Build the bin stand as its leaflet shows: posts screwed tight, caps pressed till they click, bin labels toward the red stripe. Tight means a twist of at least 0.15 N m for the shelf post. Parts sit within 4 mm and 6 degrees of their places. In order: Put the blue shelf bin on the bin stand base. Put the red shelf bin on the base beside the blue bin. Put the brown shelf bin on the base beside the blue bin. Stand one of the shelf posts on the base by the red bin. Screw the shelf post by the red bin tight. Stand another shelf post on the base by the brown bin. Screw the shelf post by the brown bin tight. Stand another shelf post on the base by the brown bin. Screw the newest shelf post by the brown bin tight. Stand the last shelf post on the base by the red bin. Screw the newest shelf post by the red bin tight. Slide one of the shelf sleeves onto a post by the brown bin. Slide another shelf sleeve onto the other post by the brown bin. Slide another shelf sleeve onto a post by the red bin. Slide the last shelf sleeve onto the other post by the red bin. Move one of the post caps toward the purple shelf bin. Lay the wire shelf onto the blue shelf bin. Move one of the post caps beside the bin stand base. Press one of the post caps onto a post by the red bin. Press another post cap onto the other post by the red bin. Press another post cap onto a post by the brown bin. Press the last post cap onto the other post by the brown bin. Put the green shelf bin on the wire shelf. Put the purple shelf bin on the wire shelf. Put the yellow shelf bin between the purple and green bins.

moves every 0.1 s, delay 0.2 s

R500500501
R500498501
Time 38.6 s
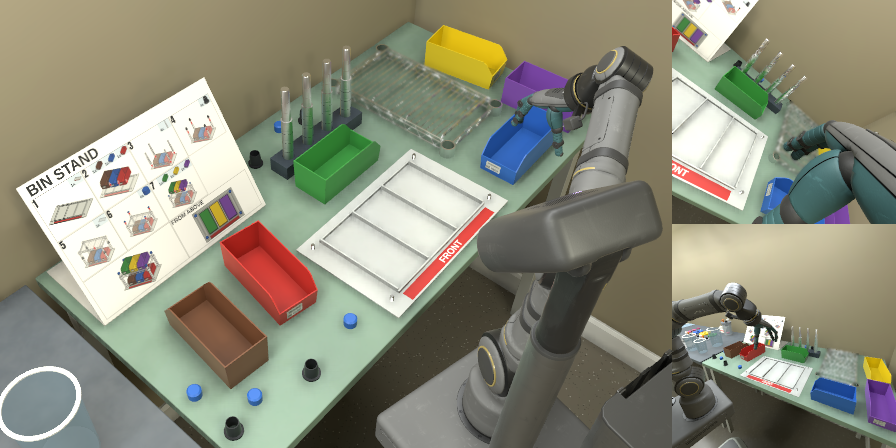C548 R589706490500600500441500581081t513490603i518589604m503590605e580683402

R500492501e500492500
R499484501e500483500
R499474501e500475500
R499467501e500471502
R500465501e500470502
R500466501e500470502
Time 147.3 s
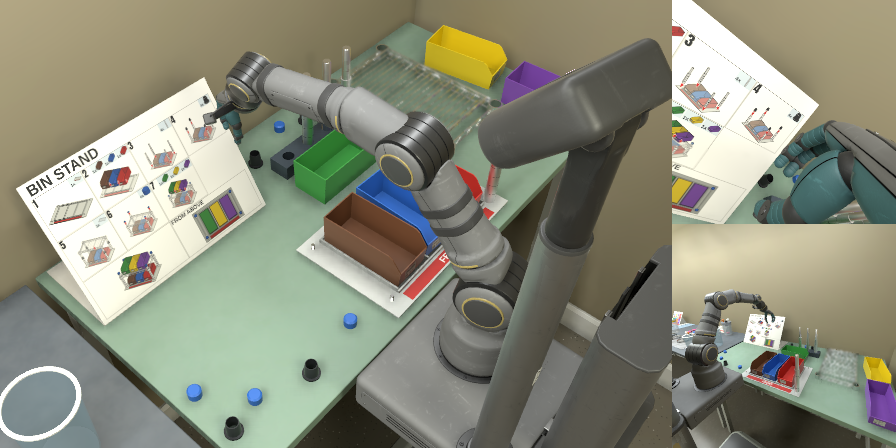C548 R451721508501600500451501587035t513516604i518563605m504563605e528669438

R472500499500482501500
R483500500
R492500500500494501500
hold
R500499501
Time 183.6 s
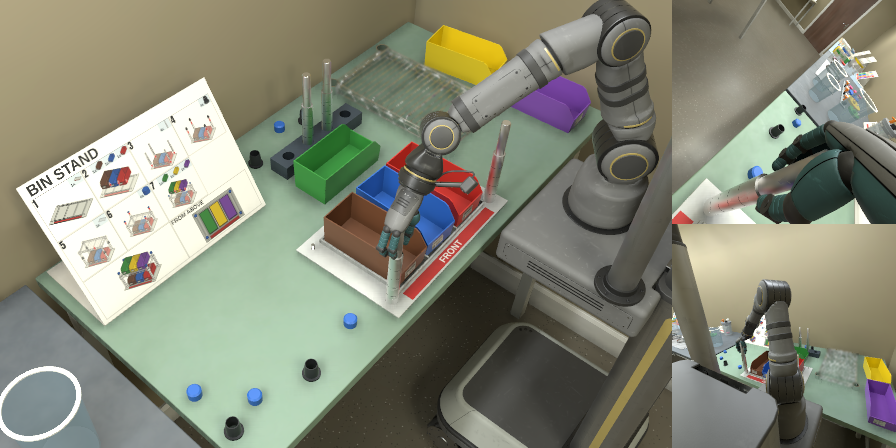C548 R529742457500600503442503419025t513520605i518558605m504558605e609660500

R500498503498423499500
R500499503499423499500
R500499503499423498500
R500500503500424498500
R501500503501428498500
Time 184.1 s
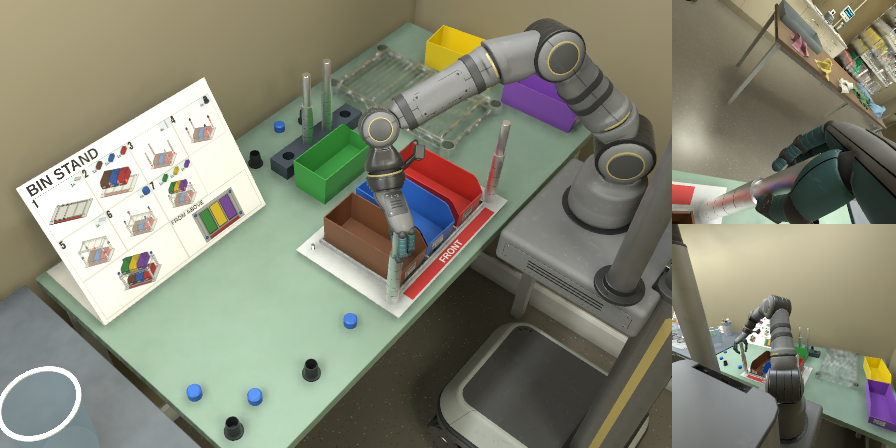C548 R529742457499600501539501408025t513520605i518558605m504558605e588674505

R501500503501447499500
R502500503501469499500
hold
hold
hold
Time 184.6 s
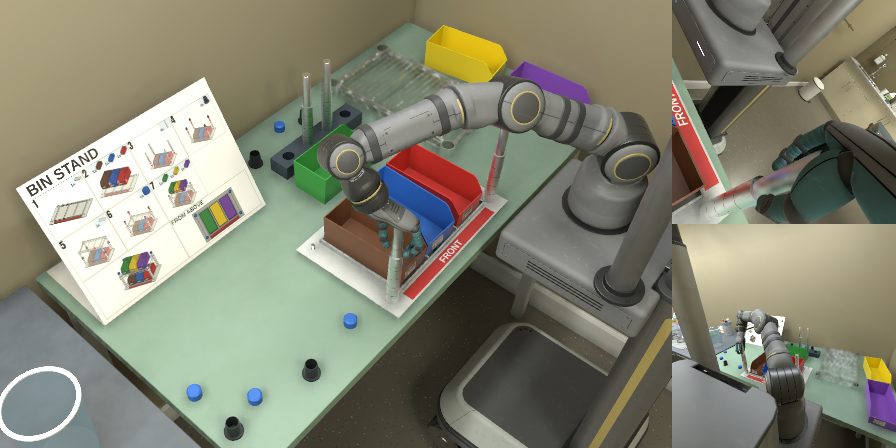C548 R529742457499600500595501469025t513520605i518558605m504558605e575692493

hold
Rt500504500i500497500m500497500
Rt500506500i500495500m500495500
hold
Rt500505500i500495500m500495500
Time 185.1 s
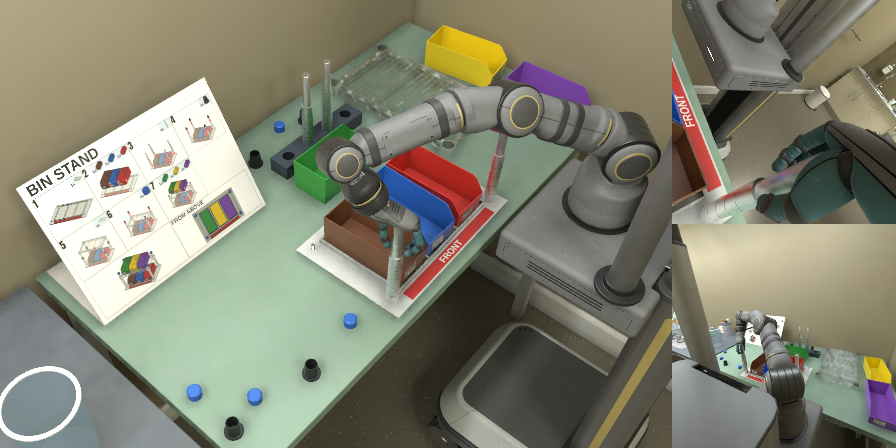C548 R529742457500600500596500472023t513522605i518557605m504557605e575693492

Rt499500500i500495500m500495500
Ri500495500m500495500
Ri500499500
Rt501509498i499497499m500499499
Rt501515496i499495497m500499498
Rt501516495i499493497m500498498
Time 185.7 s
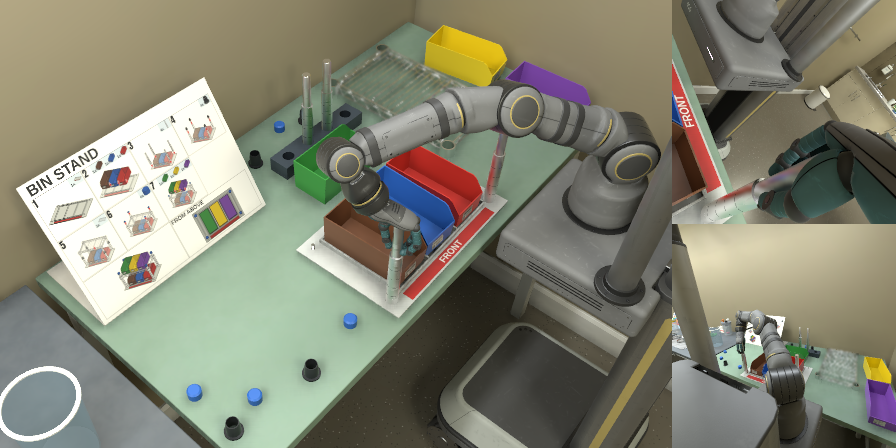C548 R529742457500600500596500472015t513523605i518551606m504550606e575693492

R500499500500504500500t501514496m500497498
R500499500500522500500m500496499
R500499499499544500500i500492497e515469526
R501499499499562500500t501514495i499491497m500495498
R501499499499572500500
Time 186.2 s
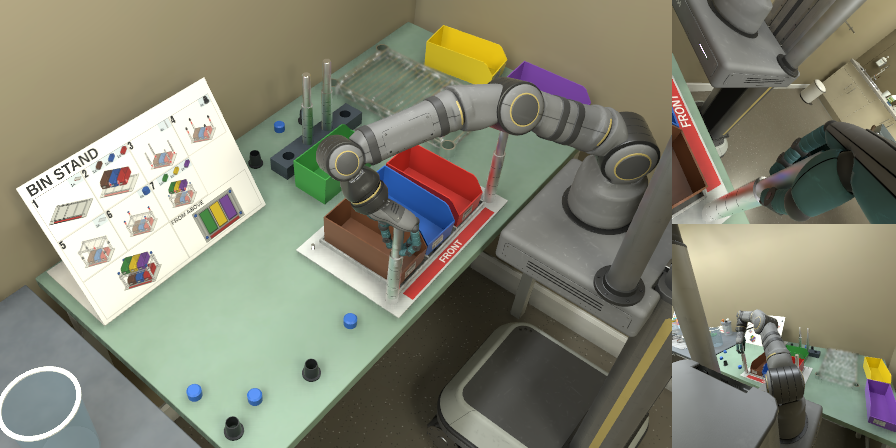C548 R529742457500600501593501462012t513527605i518551605m504551605e575692493

R500499499499575499500
R500499500499576499500
R499499500499576500500
R499499501500576500500
R499499501500576500500
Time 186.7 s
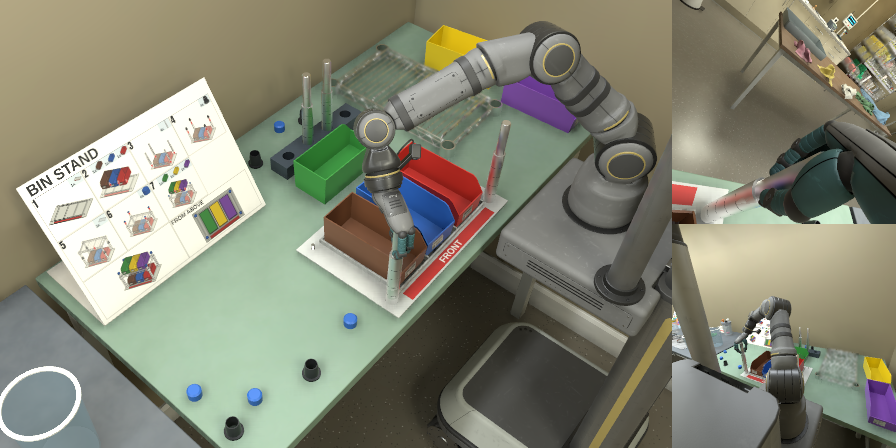C548 R529742457500600500524500403012t513525605i517550605m503549605e588674505

R499499501500575501500
R500499502500568501500
R500499502500559501500
R500499502500552501500e528492476
R499499502500548501500
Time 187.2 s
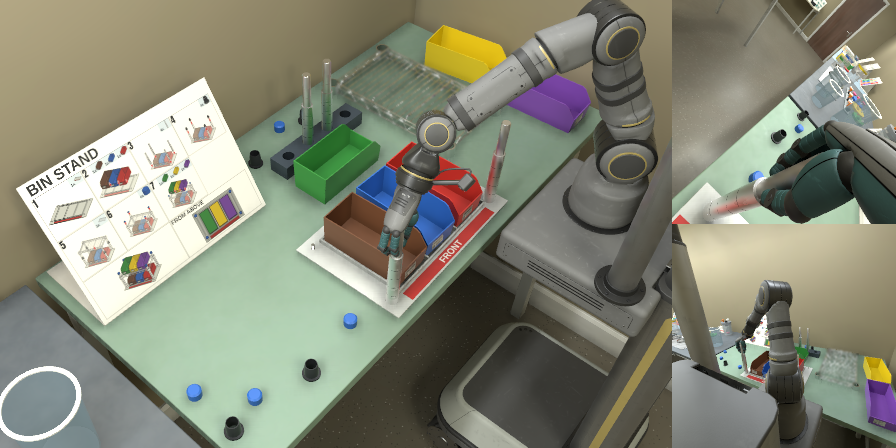C548 R529742457501600501432502427012t512526604i517550605m503550605e609660501

R500499501500546501500e517498474
R499499501500545501500
R500499501501548501500e508503471
R499499502501556501500
R499499503502564501500
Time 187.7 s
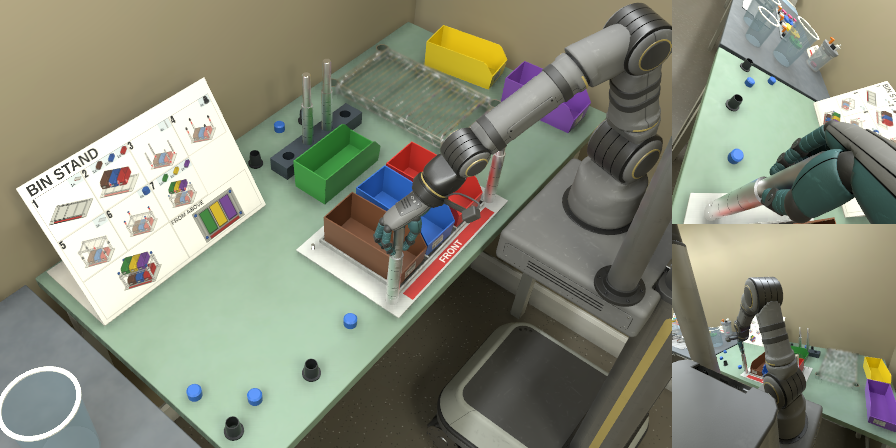C548 R529742457502600499402502482012t512527604i517551605m503551605e617658492

R499498503503571502500
R499498503503575502500
R500498503503576501500
R501498502502576501500
R501499502501576500500
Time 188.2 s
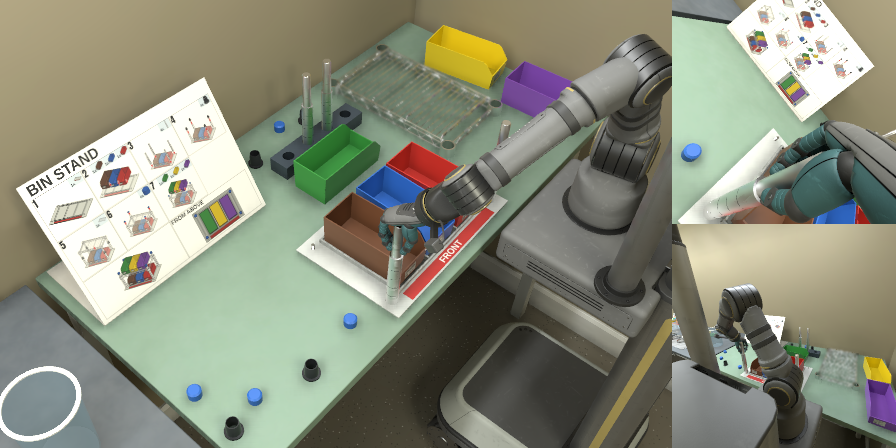C548 R528742457501600499424502564012t513527604i517551605m503551605e615662477

R502499502501576500500
R502499501501576499500
R502499501501567499500
R502499501501546499500
hold
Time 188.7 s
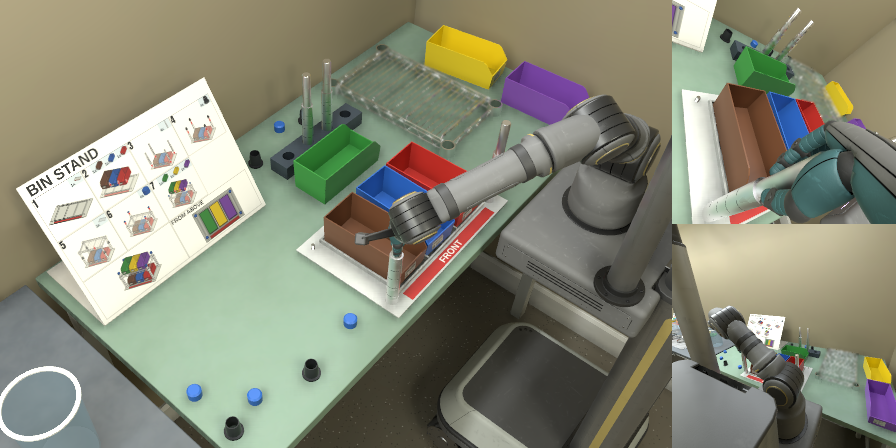C548 R528742457499600500516501599012t513526604i517551605m503551605e601679463

hold
hold
hold
hold
R502499501499494499500t500509498i500494498m500498499
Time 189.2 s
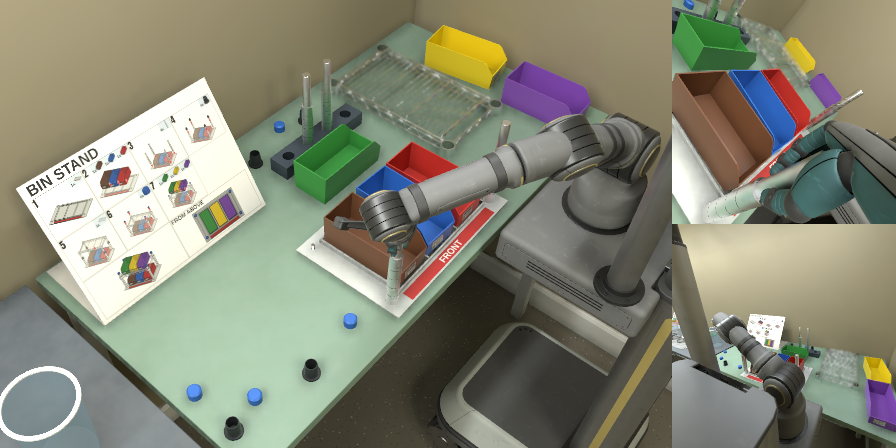C548 R528742457500600501545500590012t513526604i517551605m503550605e592688462

R502499501499486499500t500501500i500499500m500499500
R501499501500475500500t500499500i500501500m500501500
R501500500500464500500t500499500i500502500m500502500
R501500500500449500500t499499500i500502500m500503500
R500500501500436500500t499498500i500503500m500503500e545457511
R500499501500427500500t499496499i500505500m500506500
